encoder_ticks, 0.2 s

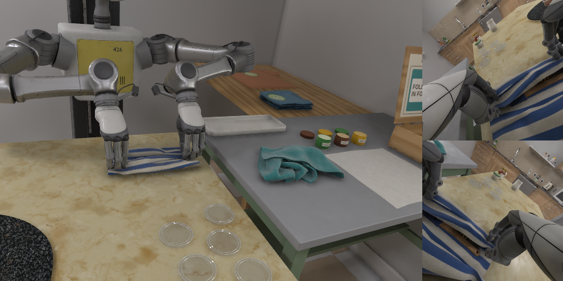R joints 73 47 -65 116 49 -90 84, 666 -94 791, 0 1 -100, 100 -5 0, 17, tips 16 34 134, 26 66 137, 6 69 136, -11 69 132. L joints 87 54 -83 116 56 -72 85, 676 103 792, 0 0 -100, -100 6 0, 16, tips 16 -35 134, 26 -66 137, 7 -68 136, -11 -68 133. Torso joints 466. Base. Camera 1417 -285 1245, -76 48 -44, 48 87 13
2884,2582,1312,3369,2609,1019,3006,17,16,34,134,26,66,137,6,69,136,-11,69,132,3040,2666,1100,3365,2680,1229,3017,16,16,-35,134,26,-66,137,7,-68,136,-11,-68,133,466,0,0,2048

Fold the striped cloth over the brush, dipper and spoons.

2882,2583,1312,3376,2608,1015,3010,38,14,23,134,25,78,135,6,78,135,-11,78,131,3038,2668,1100,3372,2678,1227,3021,39,13,-22,134,25,-78,136,6,-78,136,-11,-76,132,466,0,0,2048
